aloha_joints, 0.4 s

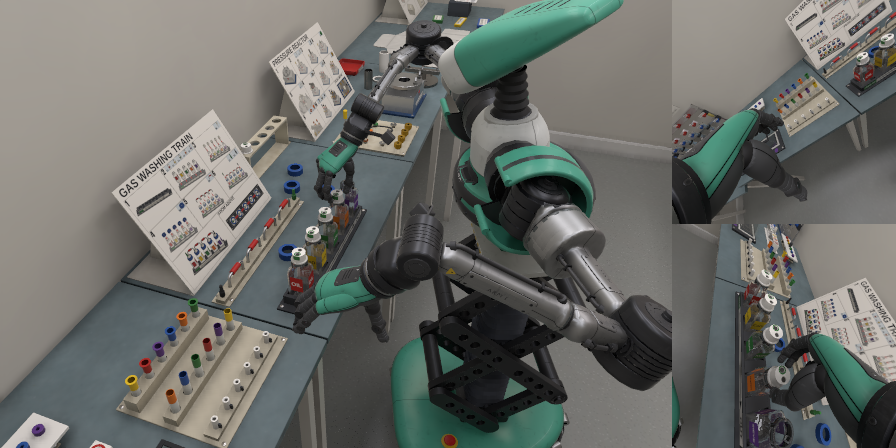R joints 125 71 -122 139 68 -50 39, 395 -139 141, 0 -3 -100, 80 60 -1, 40, tips 15 19 125, 24 74 125, 6 74 125, -10 41 62, -22 39 56. L joints 110 107 -75 116 105 -79 -8, 378 433 298, -1 0 -100, -94 34 1, 96, tips 15 12 123, 21 -106 124, 4 -106 125, -13 -107 122, -28 -104 102. Torso joints 237. Base. Camera 376 967 908, 2 -79 -62, -100 -1 -2
[1.912, 1.864, -1.308, 2.024, 1.829, -1.379, -0.143, 1.00, 0.015, 0.012, 0.123, 0.021, -0.106, 0.124, 0.004, -0.106, 0.125, -0.013, -0.107, 0.122, -0.028, -0.104, 0.102, 2.183, 1.246, -2.125, 2.433, 1.193, -0.875, 0.674, 0.42, 0.015, 0.019, 0.125, 0.024, 0.074, 0.125, 0.006, 0.074, 0.125, -0.010, 0.041, 0.062, -0.022, 0.039, 0.056, 0.237, 0.000, 0.000, 0.000]

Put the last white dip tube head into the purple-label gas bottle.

[1.912, 1.864, -1.308, 2.024, 1.829, -1.379, -0.143, 1.00, 0.015, 0.012, 0.123, 0.021, -0.106, 0.124, 0.004, -0.106, 0.125, -0.013, -0.107, 0.122, -0.028, -0.104, 0.102, 2.197, 1.247, -2.112, 2.435, 1.209, -0.894, 0.686, 0.42, 0.015, 0.019, 0.125, 0.024, 0.074, 0.125, 0.006, 0.074, 0.125, -0.010, 0.041, 0.065, -0.021, 0.039, 0.060, 0.237, 0.000, 0.000, 0.000]
